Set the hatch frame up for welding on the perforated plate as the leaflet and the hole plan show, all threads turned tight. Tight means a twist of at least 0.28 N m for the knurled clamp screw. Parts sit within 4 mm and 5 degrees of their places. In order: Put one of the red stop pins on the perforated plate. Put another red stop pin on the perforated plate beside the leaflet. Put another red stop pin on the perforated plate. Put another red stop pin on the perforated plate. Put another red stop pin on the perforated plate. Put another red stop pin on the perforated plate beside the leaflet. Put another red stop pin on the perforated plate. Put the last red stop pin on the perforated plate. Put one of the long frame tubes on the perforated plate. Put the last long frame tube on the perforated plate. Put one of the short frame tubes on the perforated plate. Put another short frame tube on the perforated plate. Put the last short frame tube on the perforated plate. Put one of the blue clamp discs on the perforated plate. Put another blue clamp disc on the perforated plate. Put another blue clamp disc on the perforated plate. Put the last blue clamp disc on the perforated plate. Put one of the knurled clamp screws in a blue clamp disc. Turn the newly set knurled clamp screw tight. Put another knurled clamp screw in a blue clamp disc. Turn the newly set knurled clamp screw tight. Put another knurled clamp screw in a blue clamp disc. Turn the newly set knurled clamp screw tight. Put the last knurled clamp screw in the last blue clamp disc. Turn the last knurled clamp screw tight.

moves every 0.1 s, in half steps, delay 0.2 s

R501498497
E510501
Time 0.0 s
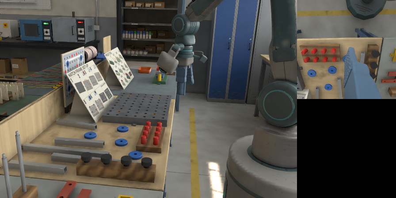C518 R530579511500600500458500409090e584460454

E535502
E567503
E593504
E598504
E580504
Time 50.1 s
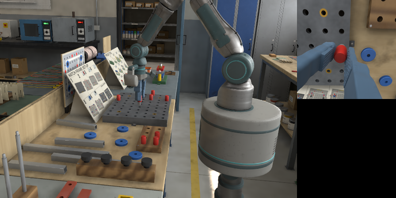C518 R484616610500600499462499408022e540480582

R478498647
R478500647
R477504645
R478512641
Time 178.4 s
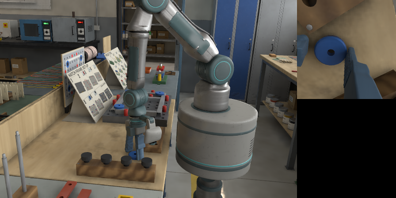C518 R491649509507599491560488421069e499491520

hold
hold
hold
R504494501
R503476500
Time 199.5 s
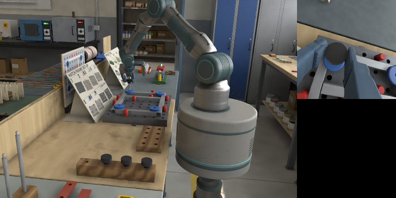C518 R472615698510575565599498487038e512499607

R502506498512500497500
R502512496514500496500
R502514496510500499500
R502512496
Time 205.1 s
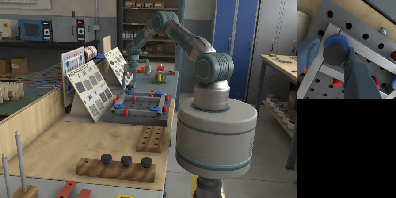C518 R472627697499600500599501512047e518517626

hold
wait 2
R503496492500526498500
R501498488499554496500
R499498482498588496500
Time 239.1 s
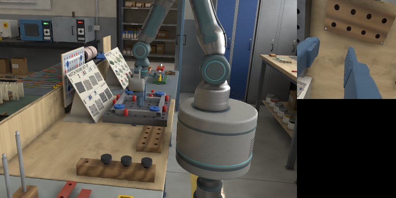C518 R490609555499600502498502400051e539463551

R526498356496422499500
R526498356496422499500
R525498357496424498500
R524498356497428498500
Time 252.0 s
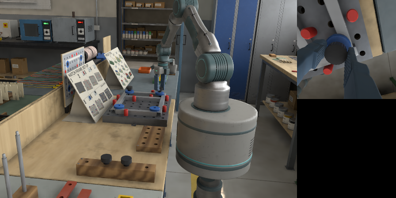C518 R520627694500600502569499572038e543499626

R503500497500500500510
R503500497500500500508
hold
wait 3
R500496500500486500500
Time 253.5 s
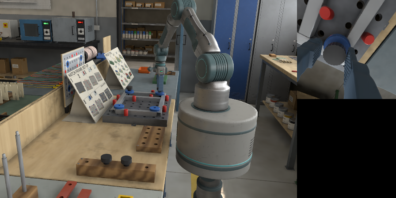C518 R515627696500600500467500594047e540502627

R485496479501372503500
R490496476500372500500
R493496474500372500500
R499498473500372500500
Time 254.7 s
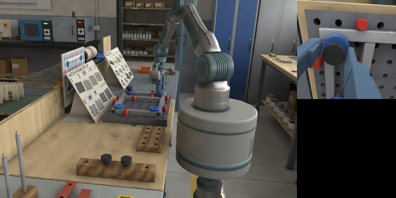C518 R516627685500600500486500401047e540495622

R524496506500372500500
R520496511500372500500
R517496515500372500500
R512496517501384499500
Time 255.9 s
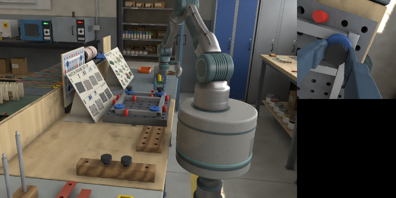C518 R521627690500600500599500487038e543497625

hold
R501498494502526500500
R499498490502554500500
R495498485500588500500
R492498481500612500500
R488498484500626500500
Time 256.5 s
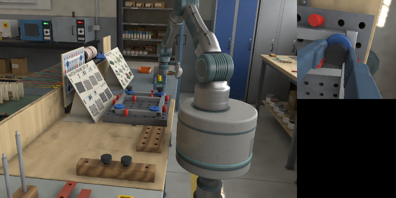C518 R521628689500600500590500456038e543496624

R486498486498628501500
R483498489499628502500
R481498493499628502500
R482498498500628502500
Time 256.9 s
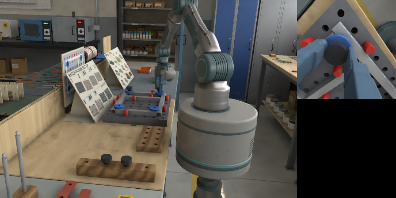C518 R517628686501600500523500403038e541496623

R482498502500628502500
R483498508500628502500
R487498510501630502500
R490498513501630502500
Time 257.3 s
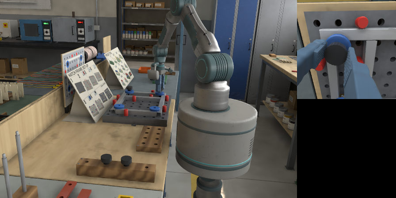C518 R513628687500600500439500421038e539497623

R493498515502628501500
R498498517502628501500
R502498517502628500500
R508498516502630500500
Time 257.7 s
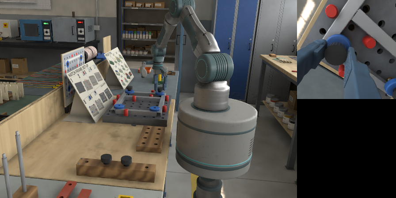C518 R512628691500600500400500497038e538499625

R511498516502630500500
R515498513502628499500
R517498510502628499500
R522498505501628498500
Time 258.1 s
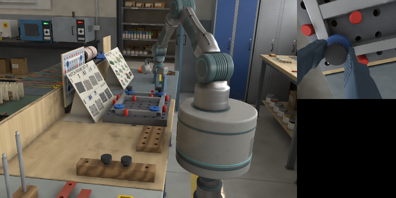C518 R513628694499600500435500576038e540501626

R521498502501628498500
R523498498501628498500
R522498493500624498500
R519498492500604498500
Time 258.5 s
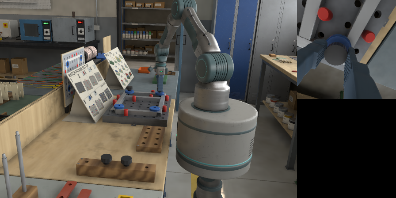C518 R517628695499600501518500598038e542501627

R514498492499576498500
R508498495499542498500
hold
hold
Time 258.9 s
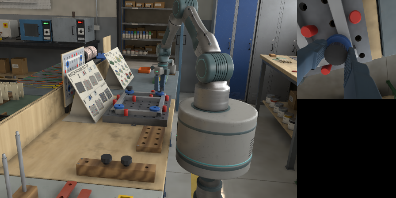C518 R520628694500600501567500575038e543500627

R503496500500500500500
hold
hold
R503496500500498500510
R503496500500498500509
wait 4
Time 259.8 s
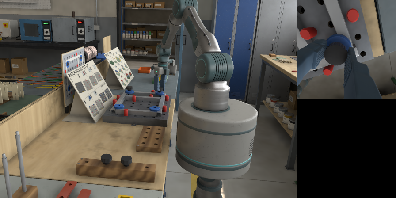C518 R520628694500600500569500572038e543500627

hold
R499498496
R497498497500486500500
R497498503500464500500
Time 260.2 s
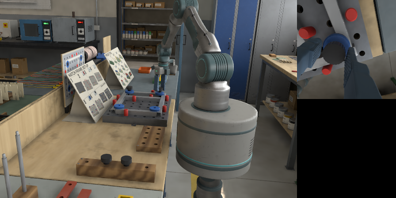C518 R520628695500600500569500572047e543500627

R491496508500432500500
R483496508500400500500
R479496503500378500500
R476498498501372502500
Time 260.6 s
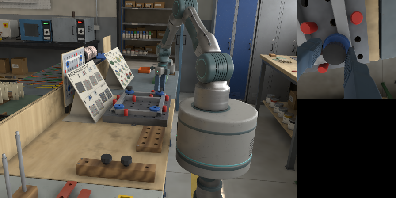C518 R519628696500600500542500591047e542501627

R477498492500372502500
R479498488500372500500
R483496483500372500500
R485496479502372501500
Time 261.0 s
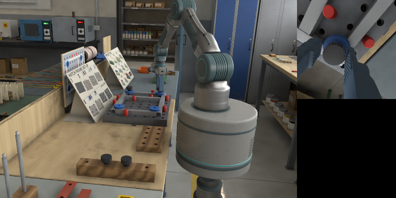C518 R514628696500600500457500590047e539502627

R490496476500372503500
R495496473500372500500
R499496475500372500500
R505496473500372500500
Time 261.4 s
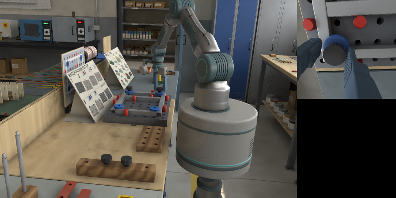C518 R511628692500600500403500523047e538500625

R511498475498372500500
R516498478500372500500
R518496483500372500500
R522496486500372500500
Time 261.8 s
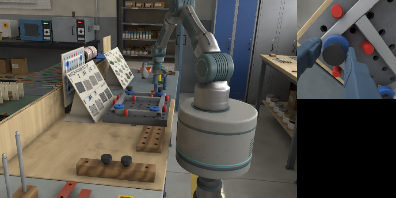C518 R512628687500600500421500439047e539497623

R525496491500372500500
R526498495500372500500
R524496501500372500500
R524498506500372498500
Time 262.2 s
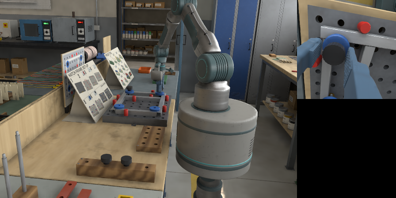C518 R516628685499600501487500401047e541496622

R522498511501372498500
R519498516501372498500
R512496517500386500500
R503496515500408500500
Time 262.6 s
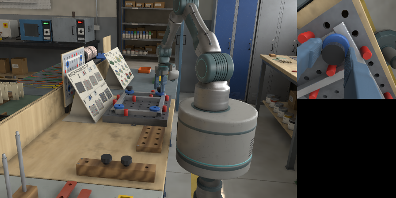C518 R521628687500600500576500435047e543496624

R497498508500440500480
R499498502
R502498498502494500500
hold
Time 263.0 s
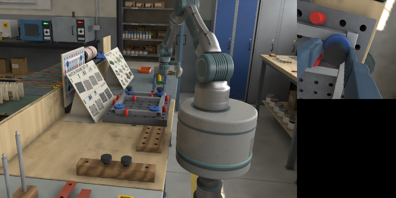C518 R521628690500600500599500487047e543497625

R502496498
hold
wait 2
R501496494500524500500
R498496488500554500500
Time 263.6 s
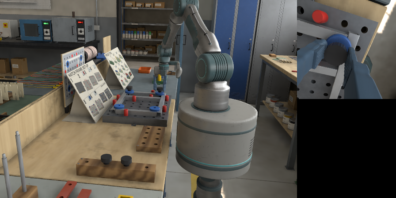C518 R521628690500600500599500487038e543497625

R495496485500590500500
R492496481500612500500
R487496482501624502500
R485496484501628502500
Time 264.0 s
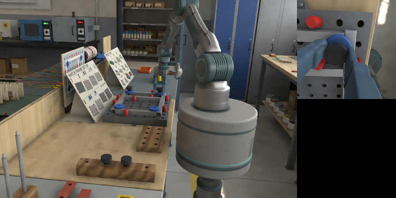C518 R521628689500600500589500455038e543497624

R483496489499628502500
R481496493499628502500
R482496498501628502500
R482496502502630502500
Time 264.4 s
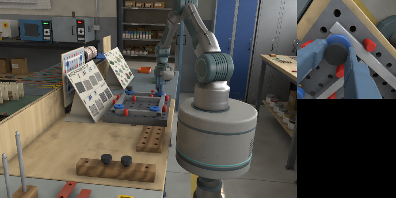C518 R517628686501600500512500401038e540496623

R483496508500628502500
R487496510501628502500
R490496513501628502500
R494496516502630501500
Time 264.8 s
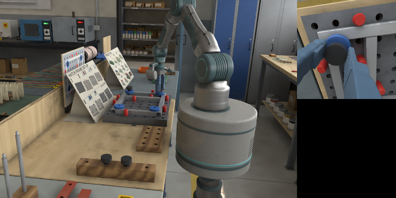C518 R513628687500600500431500428038e539498624

R498496517502630501500
R504496517502630501500
R508496516502628500500
R511496516502628500500
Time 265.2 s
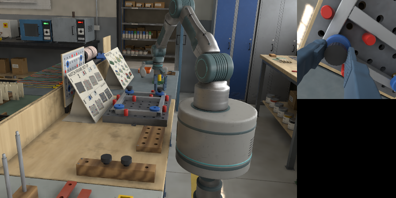C518 R512628691500600500400500509038e539500625

R516496512501628497500
R520496510500630497500
R522496505501628498500
R523496503501628498500
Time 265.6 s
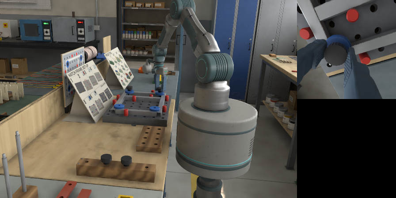C518 R513628694499600500435499576038e539501627

R523496498499628498500
R522496493500624498500
R519496492500604498500
R514496492499576498500
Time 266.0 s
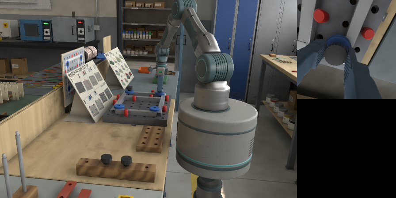C518 R518628695499600501529500596038e542501627

R508496495499542498500
hold
hold
R504496499500500500500
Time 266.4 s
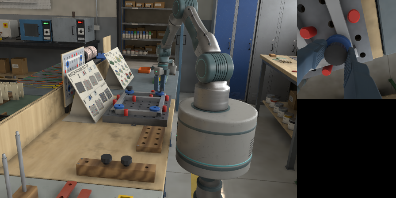C518 R520628694500600501569500573038e543500627

hold
hold
R503496500500498500510
R503496500500498500508
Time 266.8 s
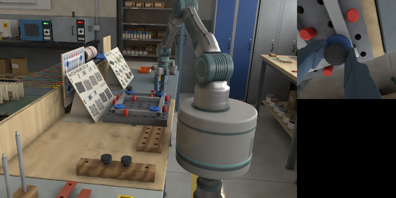C518 R520628694500600500569500572038e543500627

hold
hold
R499498496
hold
R499496499500486500500
